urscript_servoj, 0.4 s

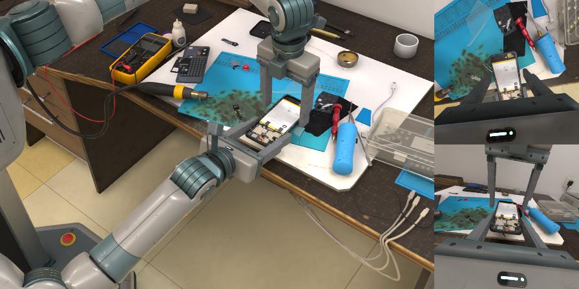R joints 49 -18 -71 77 59 -33 164, 463 492 64, 1 96 -26, 100 -1 0, 76. L joints 108 84 -104 110 92 -93 112, 464 552 82, 0 1 -100, 100 -6 0, 92. Torso joints 556. Camera 937 -229 921, -46 52 -72, 78 62 -4
servoj([0.8635, -0.3061, -1.2324, 1.3489, 1.0239, -0.5772, 2.8670]) # right
rq_move(103) # right
servoj([1.8847, 1.4738, -1.8215, 1.9229, 1.6099, -1.6164, 1.9574]) # left
rq_move(72) # left
set_torso([0.556])

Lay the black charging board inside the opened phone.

servoj([0.8625, -0.3055, -1.2322, 1.3500, 1.0242, -0.5746, 2.8658]) # right
rq_move(115) # right
servoj([1.9230, 1.5494, -1.7368, 2.0003, 1.6493, -1.7314, 1.3796]) # left
rq_move(100) # left
